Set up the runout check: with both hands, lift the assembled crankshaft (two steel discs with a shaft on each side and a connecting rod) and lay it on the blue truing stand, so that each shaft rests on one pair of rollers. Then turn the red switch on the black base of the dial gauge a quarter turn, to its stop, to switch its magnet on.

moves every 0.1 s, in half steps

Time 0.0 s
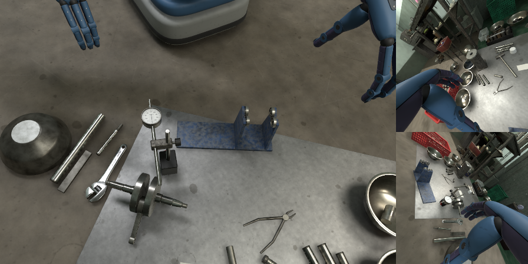C561 R436633397500600500549500413116t515473639i523611642m506611642r489611637e331541487 L572596338500600500451500587117t515527639i523389642m506389642r489389637e606580468

R500496502 L500496502
R500504502e506520508 L500506502e480520500
R498520504e512552526 L498526504e452558504
R496540508502500502500e518578538 L496552506502500502500e434592504
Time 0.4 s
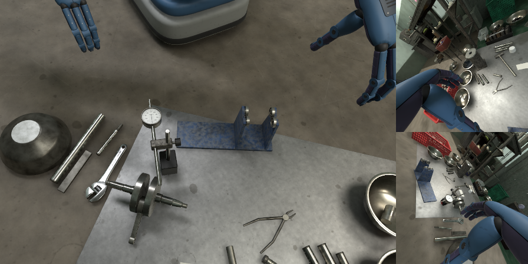C561 R436636397500600501549500413116t515473639i523611642m506611642r489612637e332545490 L572599338500600500451500587117t515527639i523389642m506389642r489388637e601585469

R498550506e520588538 L498558504e430600502
R500550500e522586534 L502552502e432592500
R502542500e518574526 L502538500e440578496
R502532500e516568522 L500526500e442570492
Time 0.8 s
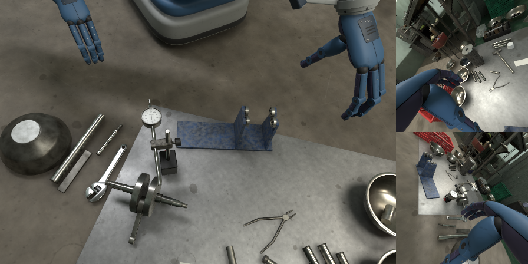C561 R436648398499600501549502413116t515473639i523611642m506611642r489612637e336563497 L572613338499600501451498587117t515527639i523389642m506389642r489388637e588605470

R502520496498500498500e514562520 L500512498498500498500e444564486
R504504494e514550518 L502494498e448544484
L502484498498500498500e466516490
R502490498498500500500
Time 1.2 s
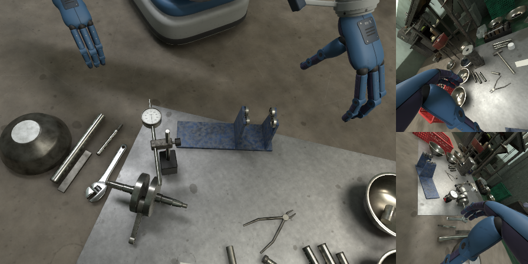C561 R436649396500600500549500413116t515473639i523611642m506611642r489612637e338572501 L572612337499600500451500587117t515527639i523389642m506389642r489388637e578615467

L502500502500500498500
hold
L500502502
Li499500500m500506500r500501500
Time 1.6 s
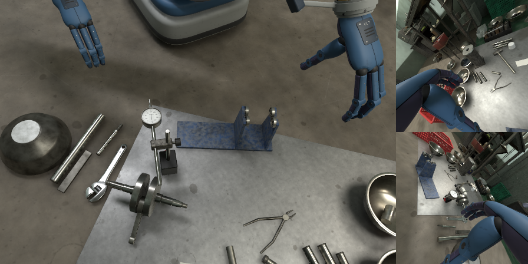C561 R436650397500600500549500413116t515473639i523611642m506611642r489612637e338572501 L572613338500600500451500587117t515527639i523389642m506389642r489388637e578614468

R500498502 Li496500500m499529495r499518501
Li494500500m499565471r499557486
Li494500500m500563451r501575451
Li496500500m501540452r503553440
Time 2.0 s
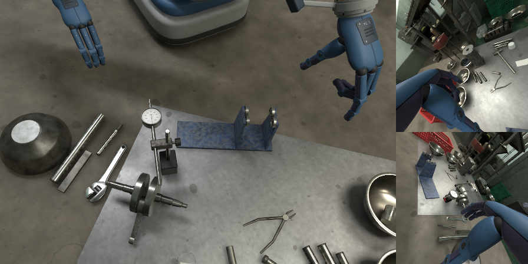C561 R436650397500600500549500413116t515473639i523611642m506611642r489612637e339572501 L572613338500600500451500587088t515527639i516389642m505459603r490461605e578614468

Lr503521456
Lr501503483
Lm501501492r500501492
R500498500t500501501i500499500m500499500r500499500 Lr500500494
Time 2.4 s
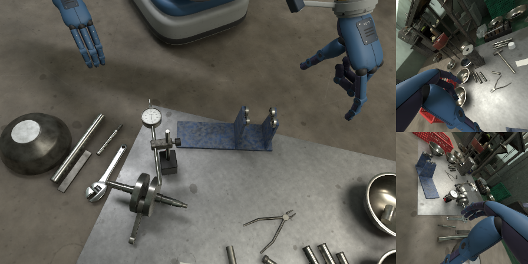C561 R436650397500600500549500413116t515473639i523611642m506611642r489611637e339572501 L572613338500600500451500587085t515527639i515389642m507466583r491469573e578614468

R502502488500504498500t500504502i500495500m500495500r500495500 Lm500500496
R506508474500508496500t500507502i500492500m500492500r500492500
R512514456500512494500t500509502i500490500m500490500r500490500
R514520438500516490500t500511501i500490500m500489500r500490500
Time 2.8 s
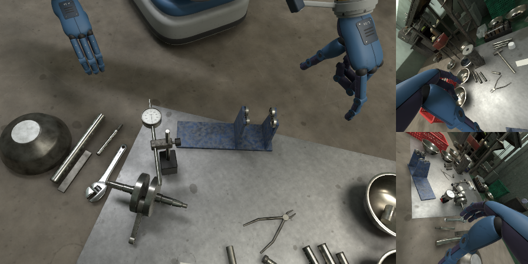C561 R438653389504600501543499410105t515481641i523601642m506601642r490602637e341577499 L572613338500600500451500587085t515527639i515389642m506465581r491469571e578614468

R518528420500522488500t500509503i500490500m500489500r500489500
R519532410502526486500t500511501i500490500m500489500r500489500
R521534406502528486500t500511500i500489500m500490500r500489500
R521536404500528486500t500511498i500489500m500490500r500490500
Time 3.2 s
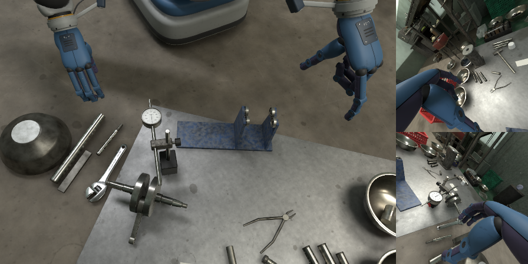C561 R442659373513599501528498404079t515495644i523589642m506589642r490589637e351594490 L572613338500600500451500587085t515527639i515389642m506465581r491469571e578614468

R521538404500526486500t500505499i500489500m500489500r500490500
R521540406500526486500i500489500m500489500r500489500
R521540406500528486500t500505499i500495500m500494500r500494500
R521538406500528484500t500505501i500495500m500495500r500495500
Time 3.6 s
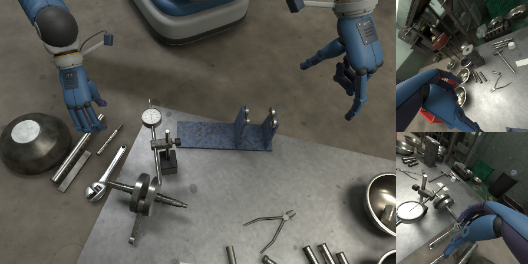C561 R448670349524597498505497400060t515500643i523576642m506576642r490576637e367610480 L572613338500600500451500587085t515527639i515389642m506465581r491469571e578614468

R523532404500528484500t500508501i500496500m500496500r500496500
R521528402500528486500t500510501
R521526402500528486500t500507501i500495499m500497499
R521528406498528486500t499500500i500499500m500499500
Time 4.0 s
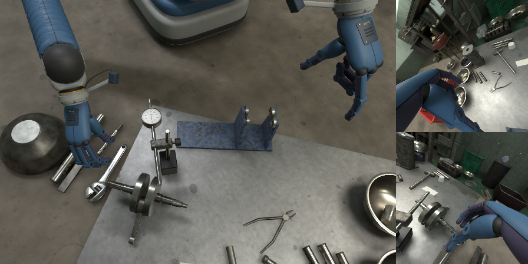C561 R452676331534594495488499401047t515510644i523571642m506572642r490573637e385623469 L572613338500600500451500587085t515527639i515389642m506465581r491469571e578614468

R520536420498524488500t500501500i500501500
R516542438500518492500m500501501
R508540464500512496500t500502500m500501500
R504532484e526510490
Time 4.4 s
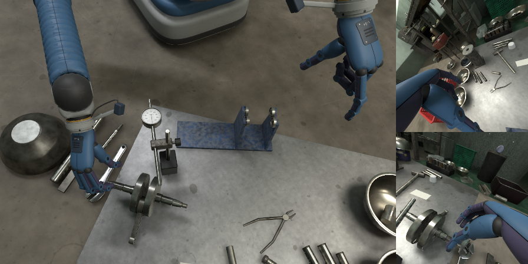C561 R456686317539591490474501404046t515511644i523572642m506572642r490572637e400629461 L572613338500600500451500587085t515527639i515389642m506465581r491469571e578614468

R500518496498502500500e510504496
R498504500e504502498
Re504502500
hold
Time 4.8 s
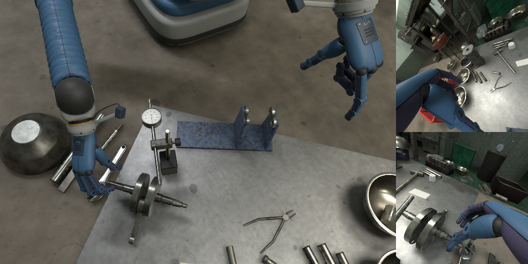C561 R456688316539591489473500404046t515511644i523572642m506572642r490572637e401630461 L572613338500600500451500587085t515527639i515389642m506465581r491469571e578615468

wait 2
R500494502
R500492502
hold
R500494500
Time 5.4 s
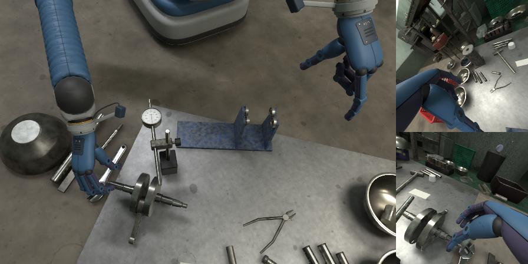C561 R456687316539591489473500404046t515511644i523572642m506572642r490572637e401630461 L572613338500600500451500587085t515527639i515389642m506465581r491469571e578614468

hold
hold
R500506500
R500520500
R502538502
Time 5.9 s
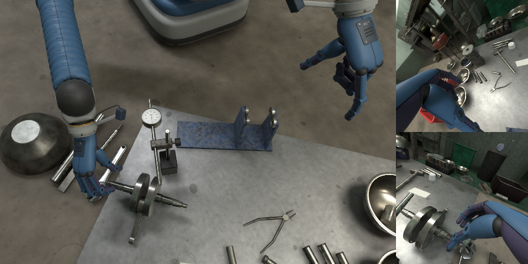C561 R456691316539591489473500404046t515511644i523572642m506572642r490572637e401630461 L572613338500600500451500587085t515527639i515389642m506465581r491469571e578614468

R502550502
R500554502
R500552500
R500542500
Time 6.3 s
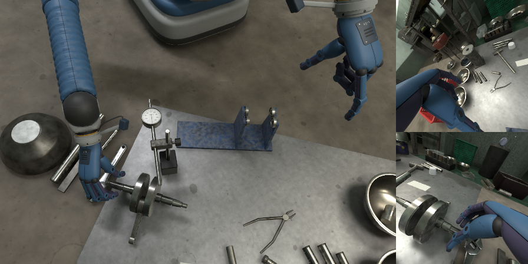C561 R456703316539591489473500404046t515511644i523572642m506572642r490572637e405632461 L572613338500600500451500587085t515527639i515389642m506465581r491469571e578614468

R500528500
R500512500
hold
hold
hold
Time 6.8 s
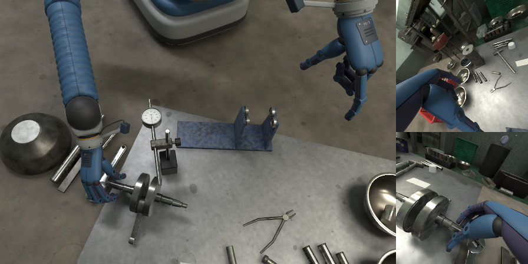C561 R456706316539591489473500404046t515511644i523572642m506572642r490572637e406632460 L572613338500600500451500587085t515527639i515389642m506465581r491469571e578614468

hold
hold
R502494500
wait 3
Rt500503500i500497500m500497500r500497500
Rt500505500i500495500m500495500r500495500
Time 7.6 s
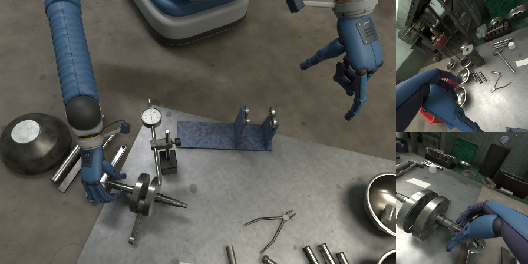C561 R457706316539591489473500404046t515511644i523572642m506572642r490572637e406632460 L572613338500600500451500587085t515527639i515389642m506465581r491469571e578614468

Rm500495500r500495500
Rt500505500i500495500m500495500r500495500
Rt500505500i500495500m500495500r500495500
Rt500505500i500495500m500495500r500495500
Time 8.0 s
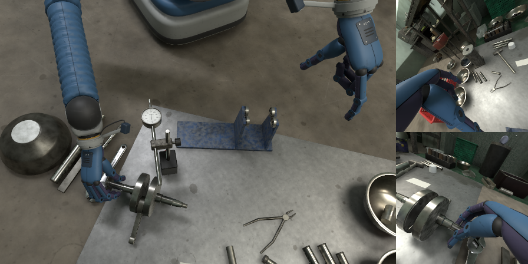C561 R457706316539591489473500404033t515517644i523566642m506566642r490566637e406632460 L572613338500600500451500587085t515527639i515389642m506465581r491469571e578614468

Rt500505500i500495500m500495500r500495500
Rt499500500i500495500m500495500r500495500
R500496500t500499500i500495500m500495500r500495500
Ri500500499m500495500r500495500
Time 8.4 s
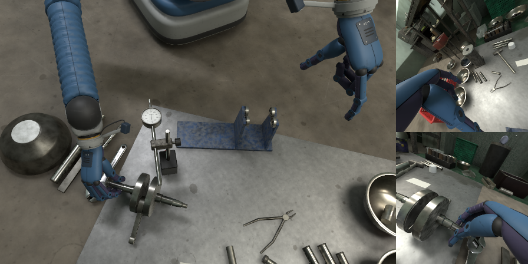C561 R457706316539591489473500404024t515520644i523560643m506558642r490558637e406632460 L572613338500600500451500587085t515527639i515389642m506465581r491469571e578614468

Ri500501500m500495500r500495500
Rm500495500r500495500
Rm500495500r500495500
Rm500495500r500495500
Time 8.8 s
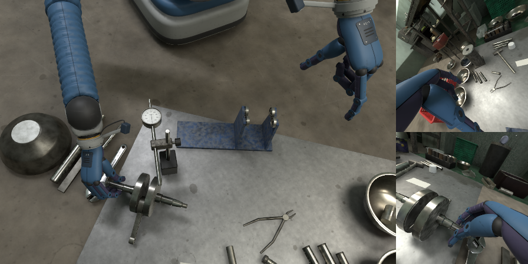C561 R457706316539591489473500404022t515520644i523561643m506552642r490552638e406632460 L572613338500600500451500587085t515527639i515389642m506465581r491469571e578614468

Rm500495500r500495500
Rm500495500r500495500
Rt500508501i499495499m500499499r500501500
hold
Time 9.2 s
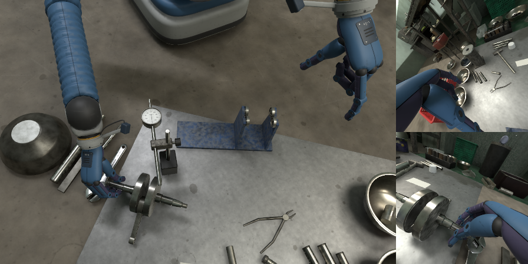C561 R457706316539591489473500404020t515520644i523560642m506548643r490547638e406632460 L572613338500600500451500587085t515527639i515389642m506465581r491469571e578614468

Rt500508500i499495498m500499498r500502500
Ri500495498m500497498
Rt500507499
Rt500509500i500494498
Rt500510500i499494498
hold
Rt500511500i499492498m500496499
Rt500512500i499492497m500496498
Rt500513500i499491497
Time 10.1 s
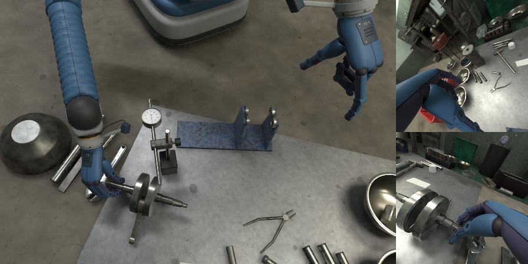C561 R457706316539591489473500404014t515525645i523558642m506548642r490549638e407632461 L572613338500600500451500587085t515527639i515389642m506465581r491469571e578614468

Rt500513499i498490496m500495497
Rt500514499
hold
R498494496500496500500t500516499i499488495
R498494488500488500500
R502494480500480500500t501517499i499487495m499494497
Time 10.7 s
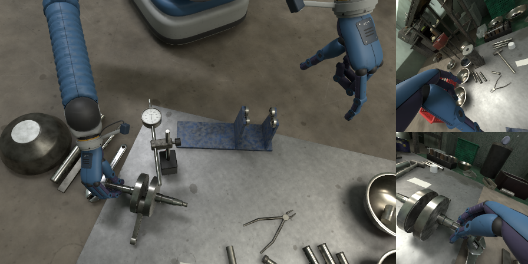C561 R456706315539591490476500403011t515527645i523558642m506548642r490549638e404631458 L572613338500600500451500587085t515527639i515389642m506465581r491469571e578614468

R514494476500476500500t501518499m499493497
R526492474500476500500t502518498i498486494
R536492474500476498500t503517498i498484493m500493496
R540492476500476498500
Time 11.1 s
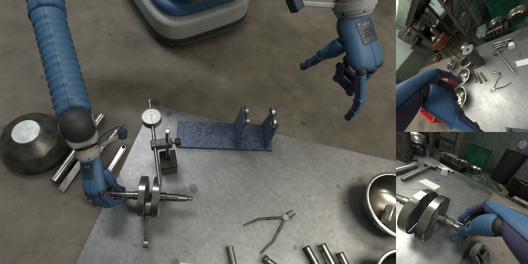C561 R459706311540592496491500400007t513531645i523559643m506548642r490549638e399625447 L572613338500600500451500587085t515527639i515389642m506465581r491469571e578614468

R538492478500478500500t504518498i497482492m500492495 L500496502
R538492480500478500500
R540492482500476498500t504520497i497481491
R538492484500476500500t505521497m499491495
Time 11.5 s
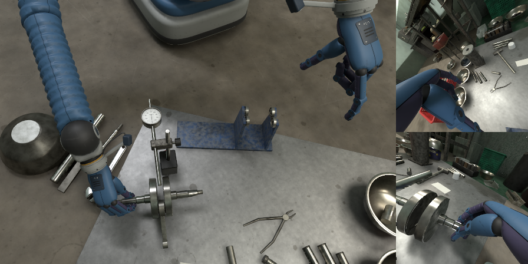C561 R467706306540591504509500400006t514533645i523559642m506548642r490549638e399619436 L572613338500600500451500587085t515527639i515389642m506465581r491469571e578614468

R534492484500478500500
R526490490500484500500t505522497i497479491e514486462
R514490496t505523496e508492478
Rt505524496i497478490
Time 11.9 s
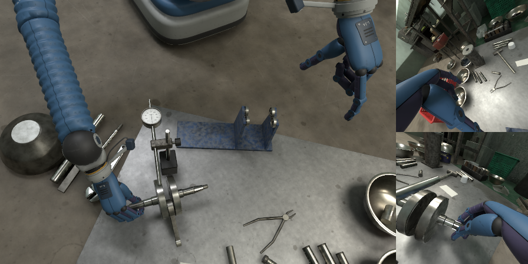C561 R472706304539592508519500402004t514534645i523559643m506548642r490549638e400616429 L572613338500600500451500587085t515527639i515389642m506465581r491469571e578615468

R506492502498498498500t505525496i497477490m500490495
Rt506526495i496477489
R506492502500498500500
hold
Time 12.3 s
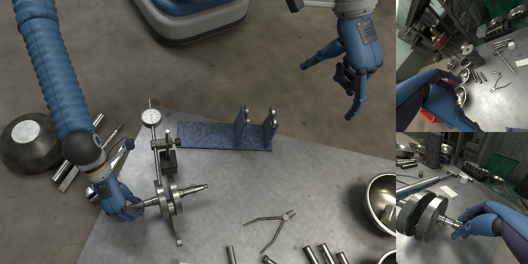C561 R472706304540591508520500402003t515536645i522560643m506548642r490549638e400616429 L572613338500600500451500587085t515527639i515389642m506465581r491469571e578615468

hold
hold
R518494508
R530494510
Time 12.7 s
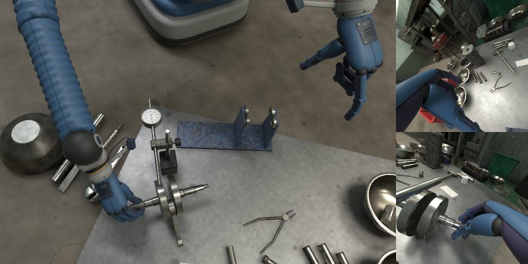C561 R472706304540591508520500402003t514536645i522560643m506548643r490549638e400616429 L572613338500600500451500587085t515527639i515389642m506465581r491469571e578615468

R536494508500492500500
R532494500500486500500
R528492492500480500500
R528492488500476500500
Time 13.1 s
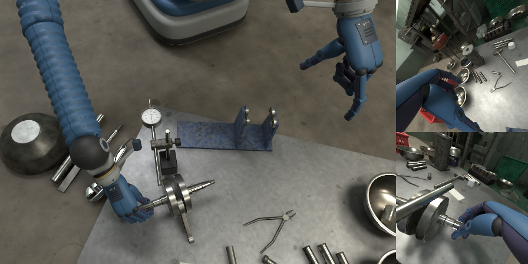C561 R478706303539591512530500405002t515537645i522560643m506548643r490549638e403616425 L572613338500600500451500587085t515527639i515389642m506465581r491469571e578615468

R528492486500474500500
R528492486500472500500
R528492486500472500500
R528492488500472500500
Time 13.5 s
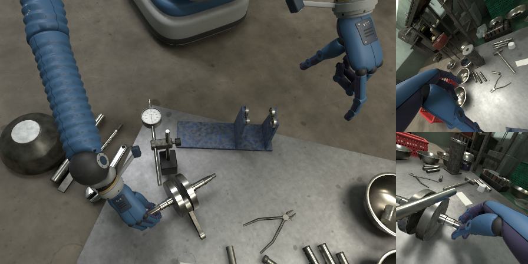C561 R483706300536591519547500412002t515537645i522560643m506548643r490549638e410614417 L572613338500600500451500587085t515527639i515389642m506465581r491469571e578615468

R524490488500474500500
R520490488500478500500
R512490494500486500500
hold
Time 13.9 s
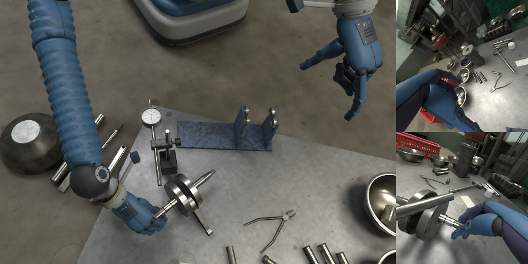C561 R485706298534591523558500418002t515537645i522560643m506548642r490549638e417612411 L572613338500600500451500587085t515527639i515389642m506465581r491469571e578615468

hold
R504492502
hold
L496502500t500497501i500504500e506498500
L490512498498498502500t500494502i500507500e522498502
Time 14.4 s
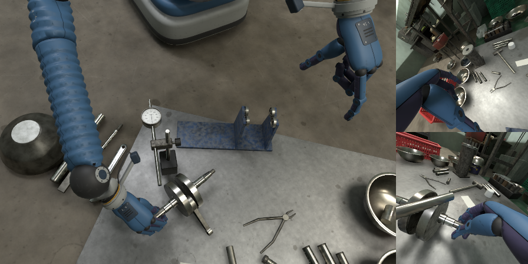C561 R485706298534591524558500418002t515537645i522560643m506548643r490549638e418612411 L572613338500600500451500587084t515527639i515390642m506465581r491469571e578614468

L480528496496498506500t500491502i500510500e534498506
L468546494494496508500t500489502i500510500e540500510
L454558490492496510500t500490503i500510500e542498510
L446570490492494512500t500490501i500510500e546494506
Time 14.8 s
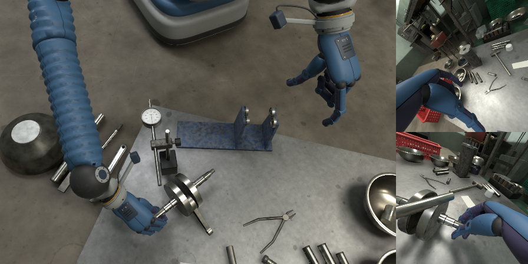C561 R485706298534591524558500418002t515537645i522560643m506548643r490549638e418612411 L565623336496600497449501586066t515515642i515403642m506465581r491469571e586614470

L442578490492494512500t500489500i500511500e546490502
L440582488490494514500t500489499i500511500e542486498
L440582488490494514500i500511500e536482494
L440582488490494514500i500510500e524482490
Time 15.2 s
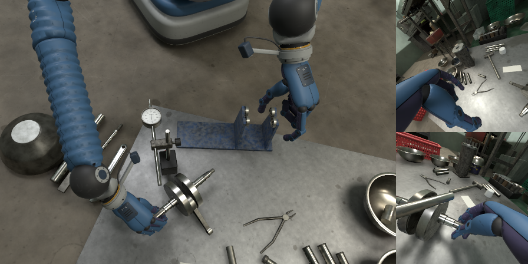C561 R485706298534591524558500418002t515537645i522560643m506548643r490549638e418612411 L552641333488599490445501583047t515503645i515417642m506465581r491469571e596611469

L440582488490494514500i500510500e508486488
L438582488490494514500t500496498i500505500e504484482
L438580488490494514500t500496500i500504500e502476474
L438578488490492514500t500493501e496472466
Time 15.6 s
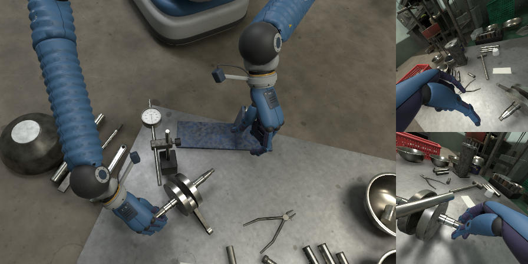C561 R485706298534591524558500418002t515537645i522560643m506548643r490549638e418612411 L540657330480597484441501581040t515500643i515426642m506465581r491469571e598607466

L436578486490492516500t500490501e484470462
L436580488490494514500t500496501i500505499m500501499e474470460
L448576488492496512500t499498500m500501496r500499497e468472460
L462572492494496510500t499499500i500499500m500501500r500499500e462480468
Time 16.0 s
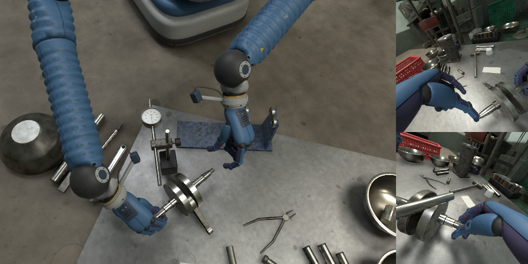C561 R485706298534591524558500418002t515537645i522560643m506548643r490549638e418612411 L525677327471593476437500577030t516493644i515431641m506465580r491469570e594601458

L476558496t499499500i500499501r500500501e458496482
L488542498t499496501i500501500m500500499r500500499e462506494
L494524500t500497500i500499500m500501501r500500501e472508498
L500508502i500501500m500501500r500500501e482504500
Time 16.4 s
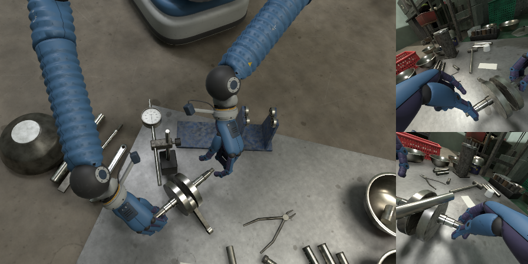C561 R485706298534591524558500418002t515537645i522560643m506548643r490549638e418612411 L522688326469592475436500577029t515491644i515431642m506465579r491468569e589601456

Li500497501m500501501e488502500
Lt499498500
L498498502i500498500
L498502502
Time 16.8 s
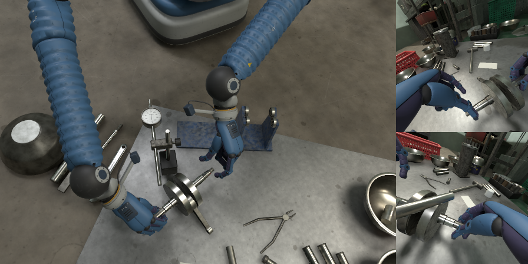C561 R485706298534591524558500418002t515537645i522560643m506548643r490549638e418612411 L522688326469592475436500577029t516490644i515428643m506465580r491468571e589601456

L498512502498498500500
L498528504498496500500
L496542504500496500500
L496550504e452508496
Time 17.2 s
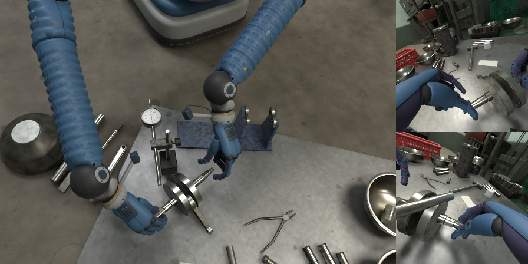C561 R485706298534591524558500418002t515537645i522560643m506548643r490549638e418612411 L521694326470592474434500575029t516490644i515428642m506465580r491468571e584603457

L498554504500498500500e450506496
L498546502e450506496
L498534502e456504498
L502518502
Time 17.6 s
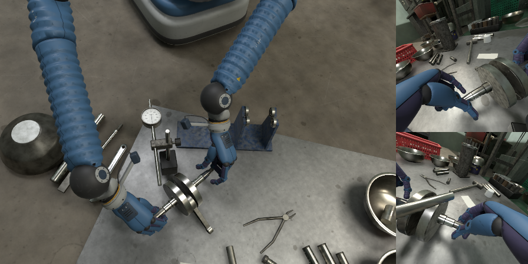C561 R485706298534591524558500418002t515537645i522560643m506548643r490549638e418612411 L521705327470592474434500575029t516490644i515428642m506465580r491468571e577605457

hold
L500498502
hold
Rt505525495i498476489m499491495
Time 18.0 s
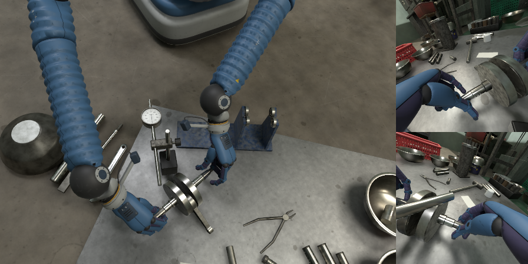C561 R485706298534591524558500419002t515537645i522560643m506548643r490549638e418612411 L521706327470592474434500575029t516490644i515428642m506465580r491468571e575605457

hold
hold
L502492500
L502490500
hold
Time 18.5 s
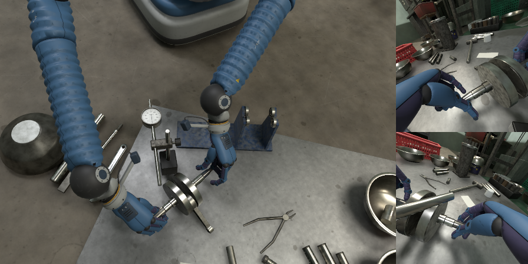C561 R485706298534591524558500418002t515537645i523560643m506548642r490549638e418612411 L521706327470592474434500575029t516490644i515428642m506465580r491468571e576605457

hold
Li500501500
Lt499496500i500504500
Lt499495500i500505500
Lt499495500i500505500
